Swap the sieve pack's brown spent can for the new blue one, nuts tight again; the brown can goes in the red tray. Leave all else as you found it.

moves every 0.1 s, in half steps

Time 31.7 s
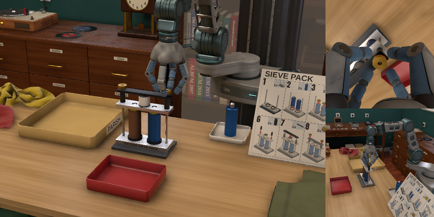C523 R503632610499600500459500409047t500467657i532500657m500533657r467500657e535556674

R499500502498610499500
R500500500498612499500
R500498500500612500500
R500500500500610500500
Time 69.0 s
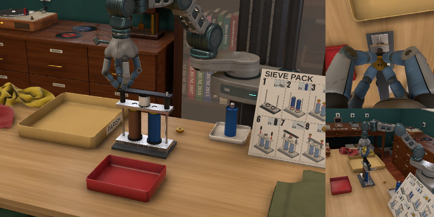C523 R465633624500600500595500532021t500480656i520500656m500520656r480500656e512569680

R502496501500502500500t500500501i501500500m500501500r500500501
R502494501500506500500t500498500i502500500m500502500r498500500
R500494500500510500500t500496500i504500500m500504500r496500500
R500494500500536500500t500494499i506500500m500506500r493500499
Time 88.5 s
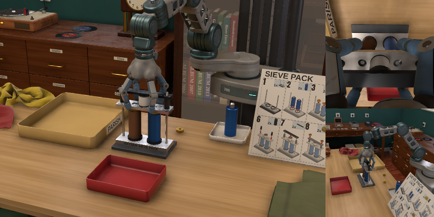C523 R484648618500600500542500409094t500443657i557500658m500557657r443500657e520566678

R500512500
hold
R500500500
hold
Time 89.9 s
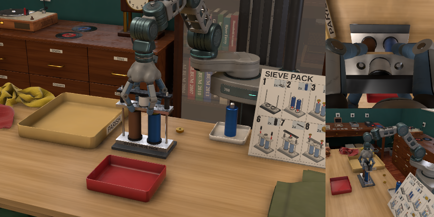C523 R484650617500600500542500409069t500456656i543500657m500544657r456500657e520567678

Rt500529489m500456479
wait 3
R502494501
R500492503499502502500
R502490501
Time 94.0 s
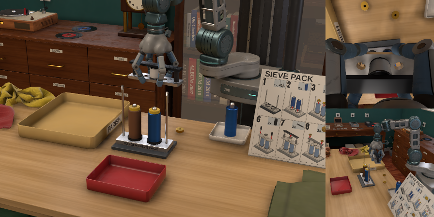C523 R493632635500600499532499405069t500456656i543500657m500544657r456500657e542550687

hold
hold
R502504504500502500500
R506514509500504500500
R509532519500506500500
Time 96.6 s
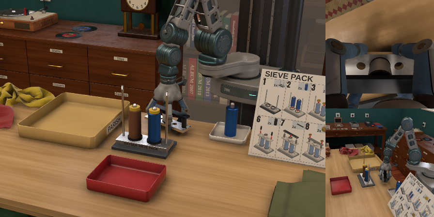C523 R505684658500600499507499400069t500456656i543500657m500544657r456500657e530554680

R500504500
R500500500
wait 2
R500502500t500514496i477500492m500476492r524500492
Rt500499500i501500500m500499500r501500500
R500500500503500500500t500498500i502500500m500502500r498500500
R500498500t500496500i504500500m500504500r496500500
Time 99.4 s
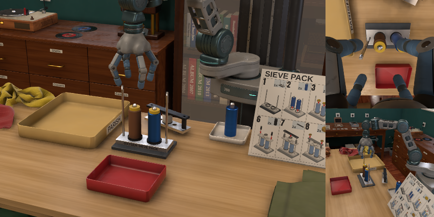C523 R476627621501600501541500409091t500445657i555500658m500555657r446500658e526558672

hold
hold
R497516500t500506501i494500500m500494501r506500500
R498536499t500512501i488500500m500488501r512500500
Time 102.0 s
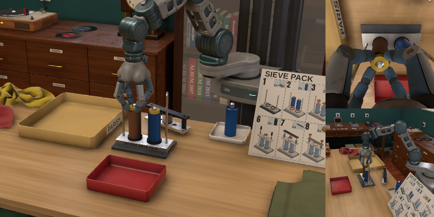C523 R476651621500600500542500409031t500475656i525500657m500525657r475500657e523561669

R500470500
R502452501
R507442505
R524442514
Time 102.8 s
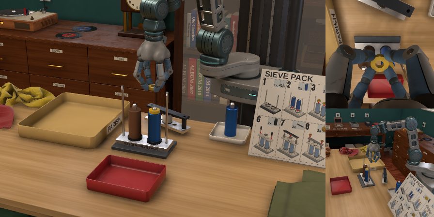C523 R495636630499600500542500409031t500475656i525500657m500525657r475500657e538552681

R621518540
R624520533
R625518527501500498500
R626518522
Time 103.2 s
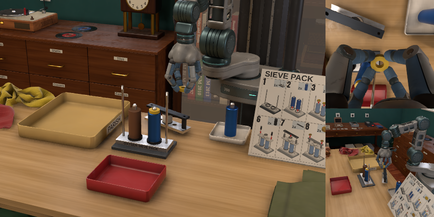C523 R521640637499600500541500409031t500475656i525500657m500525657r475500657e554549694

R626518519
R626518515
R623518513
R608516510
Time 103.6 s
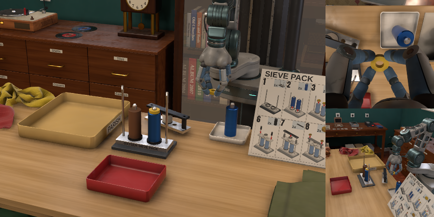C523 R548644640499600500541500409031t500475656i525500657m500525657r475500657e564551705

R592514508e488508521
R574510506e456500511
R553508505e456496501
R535504502e473496496
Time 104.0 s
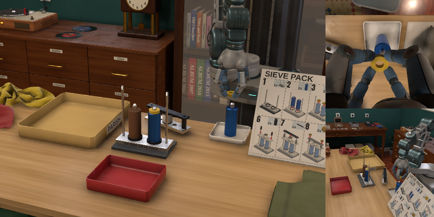C523 R562646642499600500541500409031t500475656i525500657m500525657r475500657e558552708

R517502500
hold
hold
R498514499e484494489
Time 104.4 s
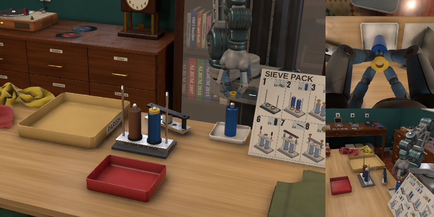C523 R563647641500600500542500409031t500475656i525500657m500525657r475500657e557552707

R497532500e473488476
R496540499e476488471
R500540500e485490470
R500534500e490492473
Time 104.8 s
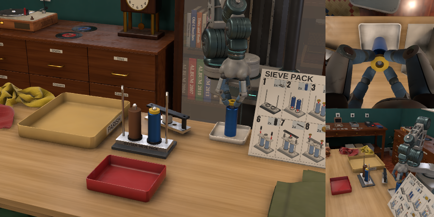C523 R563655641500600501542501409031t500475656i525500657m500525657r475500657e552550701

R499526502e494494481
R499514502e496498492
hold
hold
hold
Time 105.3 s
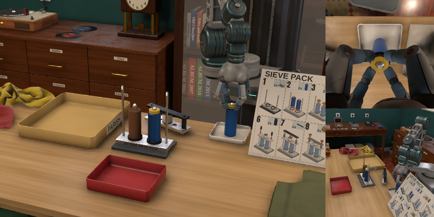C523 R563658642500600500542500409031t500475656i525500657m500525657r475500657e551549698

R501500498500498500500t500503498i493500497m500493497r507500497
R501500498500496500500t500501500i500500501m500501500r499500500
R500500500500496500500t500498500i502500500m500502500r498500500
R500498500500496500500t500496500i504500500m500504500r496500500e490498500
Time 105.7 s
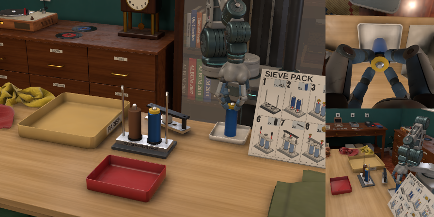C523 R563658641500600500544500410035t500473657i526500658m500527657r473500657e551549698

R500486500t500489500i512500499m500511500r489500500e485498507
R497470500t500476500i524500499m500523500r477500500e485500519
R493454500t500476501i525500500m500525500r475500500e482500529
R478446500m500518500r482500500e484500533
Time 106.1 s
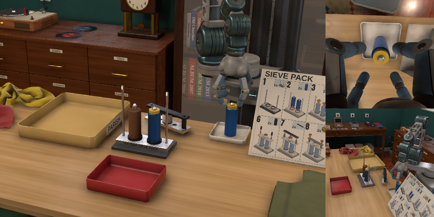C523 R561650641500600500544500410080t500450657i549500657m500549658r451500657e548549702

R445448498
R414454494
R391462492500502500500t500499500
R381468492
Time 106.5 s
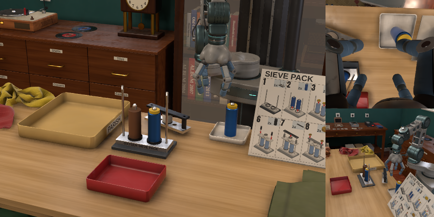C523 R542641640501600500544500410089t500446657i554500657m500554657r446500657e546549707

R380470490
R381470485
R382470481500502503500
R382470476
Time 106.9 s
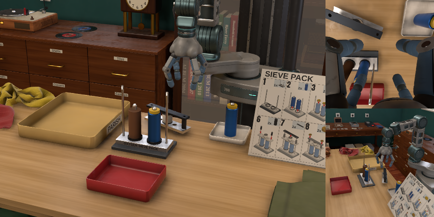C523 R516634637501600500543500410089t500446657i554500657m500554657r446500657e542549703

R384470470499502502500
R385470466
R388470458499502502500
R392474449500502503500
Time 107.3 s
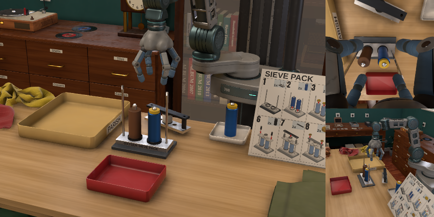C523 R491627629501600500542499409089t500446657i554500657m500554657r446500657e533552691

R403482447500502503500
R417492452
R445508467
R475520480
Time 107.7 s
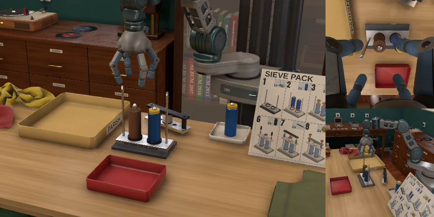C523 R476627621501600500542500409089t500446657i554500657m500554657r446500657e522560677

R494514491499502502500
hold
R500500497
hold
R501502498t500506500i494500500m500494500r506500500
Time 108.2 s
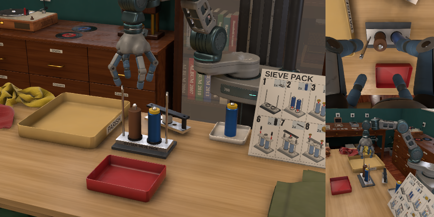C523 R475628621500600500541500409089t500446657i554500657m500554657r446500657e521561676

R501512498t500512500i488500500m500488500r512500500
R500528500t500512500i488500500m500488500r512500500
R502550501t500503499i494500499m500494499r506500499
R500568500t500513496i479500494m500479494r521500494
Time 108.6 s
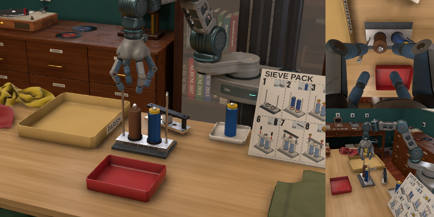C523 R476634620500600500541500409067t500457657i543500657m500543657r457500657e521561676

R500578500t500505499i493500498m500493498r507500498
R500578500t500515496i479500493m500479493r521500493
R502564501t500496502i507500503m500508503r492500503
R500548500
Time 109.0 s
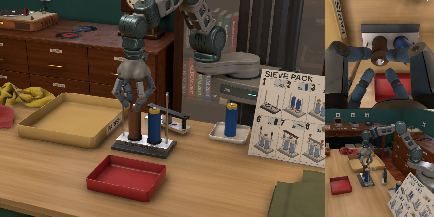C523 R476650620500600500541500409041t500468654i528500653m500528653r472500653e519564674

R500532500t500492503
R500522500r494500502
R500510500
hold
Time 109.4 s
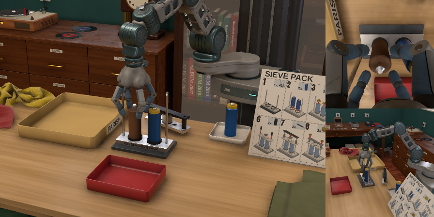C523 R476655620500600500541500409061t500460657i540500657m500540657r460500657e518565673

Ri501500500
hold
Rt500505500i494500500m500494500r506500500
Rt500512500i488500500m500488500r512500500
Ri488500500m500488500r512500500
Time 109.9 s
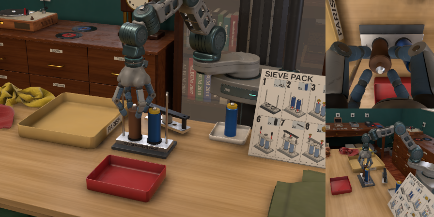C523 R476655620500600500541500409047t500467657i533500658m500534658r466500658e518565673

Rt500503499i495500498m500495498r506500498
Rt500512495i481500492m500481492r520500492
Rt500522489i467500482m500467482r533500482
R500498500t500528485i458500473m500459474r542500473
R500484500t500527485i458500473m500459474
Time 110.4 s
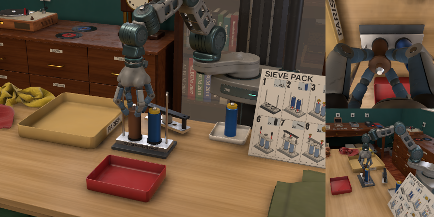C523 R476655620500600500541500409037t500472656i528500656m500528656r472500656e518565673

R500464500
R500438500
R500418500
R503408500
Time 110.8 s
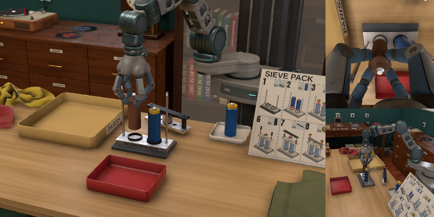C523 R475643620500600500541500409036t500472655i528500656m500528656r473500656e520562675

R500410497499500502500
R494424484493504507500
R490444466489510512500
R487472442491510509500
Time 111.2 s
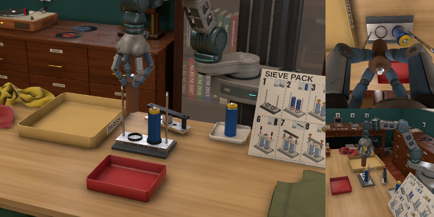C523 R474627617495600495538497408036t500472655i528500656m500528656r473500656e523560676

R490500420494506505500
R512530406496504502500
R540550404497506500500e503538436
R561560409498506499500e513536443
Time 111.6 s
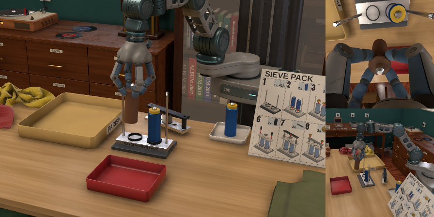C523 R477632598493599493534495406036t500472655i528500656m500528656r473500656e522567662

R571566416497508498500
R573564424498510496500
R567556435501512496500
R548540453507512493500
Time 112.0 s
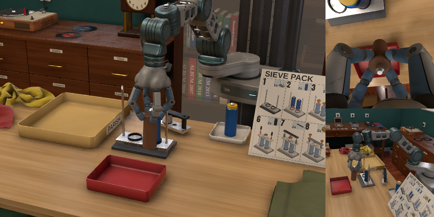C523 R492645581495600493527495404036t500472655i528500656m500528656r473500656e527574650

R528524471514508490500
R512512486510504492500
hold
hold
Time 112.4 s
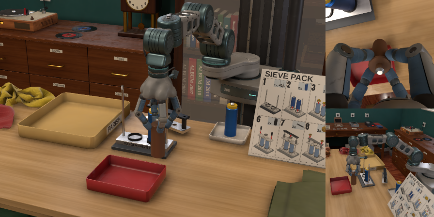C523 R496649577500600500522500403036t500472655i528500656m500528656r473500656e527581642

hold
R496500492496500502500
R489498485491500506500
R482496473486500510500
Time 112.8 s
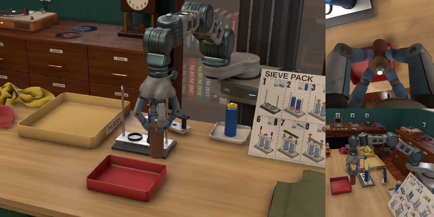C523 R494649576498600497522497403036t500472655i528500656m500528656r473500656e528580643

R476496464479500512500
R473504462478500514500
R475512466479500512500
R486528475486500510500
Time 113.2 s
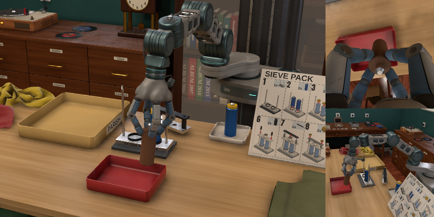C523 R489650568489598482523485404036t500472655i528500656m500528656r473500656e528580644

R492540490
R497544498
R500540500
R501530498
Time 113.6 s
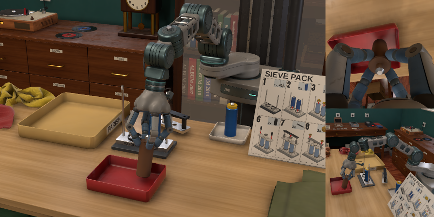C523 R488659566487597480523483404036t500472655i528500656m500528656r473500656e527582643

R502518501
R500510503
hold
R500500500t500526486m500460473r541500472
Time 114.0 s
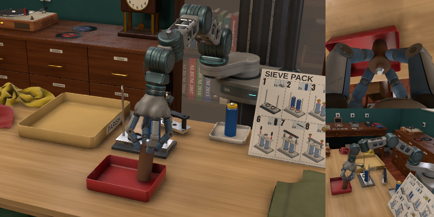C523 R488662566487597480523483404036t500472655i528500656m500528656r473500656e527582643

hold
Rt500520491i467500481m500468482r533500481
Rt500507497i488500495m500488495r512500495
Rt500499500i501500500m500501500r499500500
Rt500498500i502500500m500502500r498500500
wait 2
R498502499
R497502498
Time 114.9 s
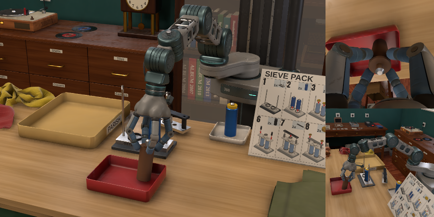C523 R488662566487597480523483404042t500470656i531500656m500531656r470500656e527583643

R496500495
R495502489
R494502488
R492504487
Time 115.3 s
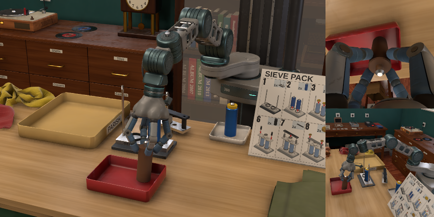C523 R487662564487597480523483404042t500470656i531500656m500531656r470500656e526585641

R492504487m500499499
R494504488
R495504489r501500499
R493502493t500501499i499500499
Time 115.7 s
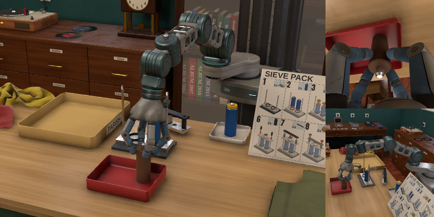C523 R485663562487597480523483404042t500469656i531500656m500531656r469500656e526588638

R496502492
R498502496m500498499r502500499
Rm500498500
Rr502500500
Rm500498500
Rt500493501i507500501m500506501r493500501
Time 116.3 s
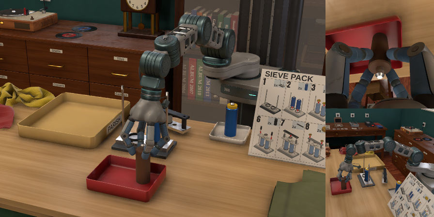C523 R485663561487597480523483404042t500470655i531500656m500531656r470500656e526590637

R500498500t500485502i514500501m500513501r486500501
R499496502t500484502i515500501m500515501r485500501
R500490503t500492502i509500501m500510501r491500501
R504482508m500504500
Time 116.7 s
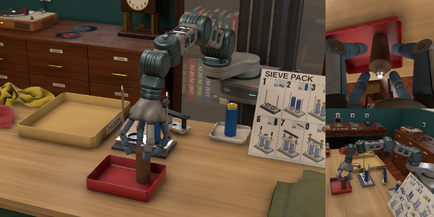C523 R485662561487597480523483404070t500455657i544500657m500544657r456500657e526589638

R511468515502500497500t500501500m500501500
R516458526506500495500
R524454539512498494500
R532454552516498491500
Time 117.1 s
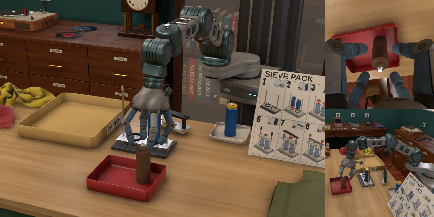C523 R487655565489598483523485404070t500456657i545500657m500544657r455500658e527582641

R540456562517500490500
R541460567518502488500e508462535
R540468565518500488500e504470532
R534474556514500490500e501476527
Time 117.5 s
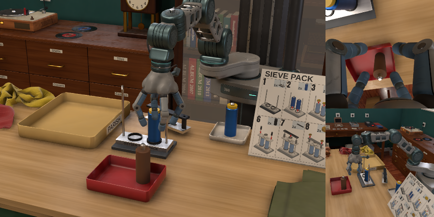C523 R497646581497600496522497403070t500456657i545500657m500545657r455500658e529574648

R525474530509500494500e504484515
R521472508505498496500e509490501
R543478491e521490495
R568488489500498500500
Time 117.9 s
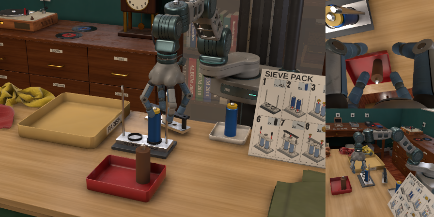C523 R504640584500600500523500403070t500456657i545500657m500545657r455500658e532570651

R590498511500496500500
R597506539500496500500
R596510565501496498500
R592512581501496498500
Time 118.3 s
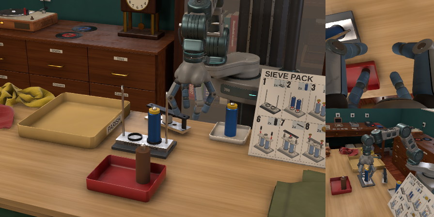C523 R524641591500600500526500403070t500456657i545500657m500545657r455500658e541561660

R583512590501496498500
R578512594501496498500
R576512597501496498500
R574510600501496498500
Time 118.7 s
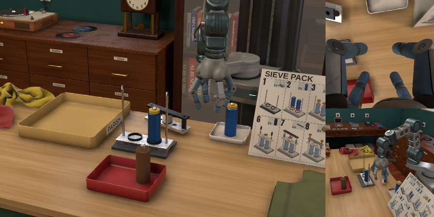C523 R542644611499600499529499404070t500456657i545500657m500545657r455500658e546552678

R571510601501496498500
R569512600
R562512592504496498500
R551508580
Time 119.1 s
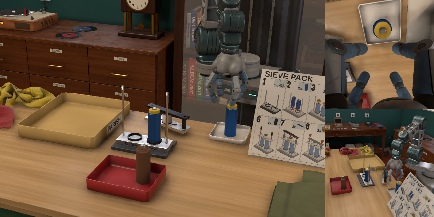C523 R556647632499600499531499405070t500456657i545500657m500545657r455500658e548549697

R539506559
R526504540501498498500
R513502519
hold
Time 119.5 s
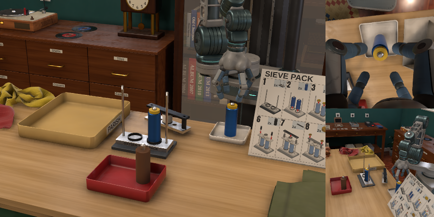C523 R562648642500600499532499405070t500456657i545500657m500545657r455500658e546549704

hold
hold
R500510500t500505500i495500500m500496500r505500500
R500522500
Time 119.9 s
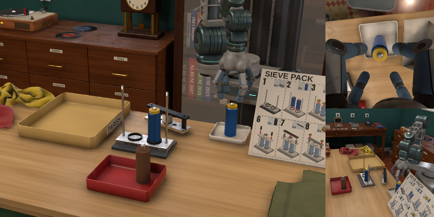C523 R563648642500600500532500405069t500456657i544500657m500544657r456500658e547549703

R500538500i495500500m500496500
R501550498t500506499i490500498m500490498r511500497
R500546500t500501500i499500500m500499500r502500499
R500534500t500499500r499500500e499506477
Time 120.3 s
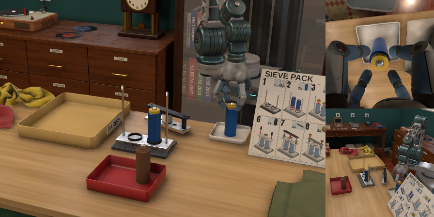C523 R563658641500600500532500405055t500463657i536500656m500537656r465500656e548549697

R500524500m500503501
R498518503
R501510498500500500500
hold
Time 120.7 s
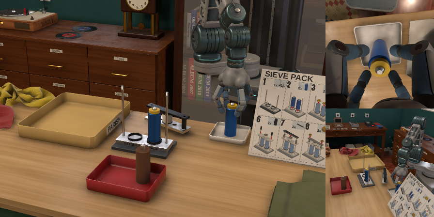C523 R563662641500600500532500405060t500460657i539500657m500540657r461500657e548550694

hold
Rt500505500i495500500m500494500r506500500
Rt500511500i489500500m500488500r512500500
Rt500511500i489500500
